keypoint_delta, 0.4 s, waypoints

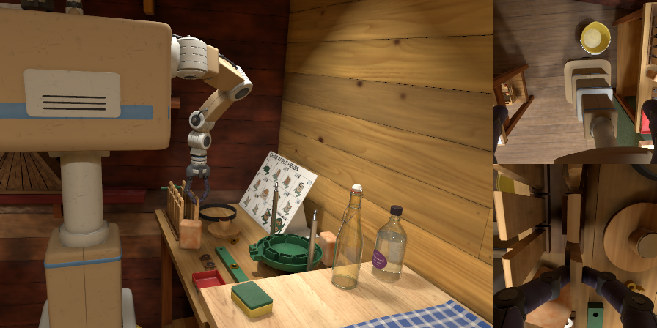R -158 528 1415, -1 100 0, 93 1 36, 4, tips 0 -10 146, 0 10 147. L -658 -18 1306, 0 100 0, 94 0 33, 126, tips 0 75 146, 0 -74 147. Base. Camera 1476, 2 25 97, 100 -6 0

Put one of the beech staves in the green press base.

R500491501504500501495499497t500521488i500469481 L500500500500500500500500500 B500500500
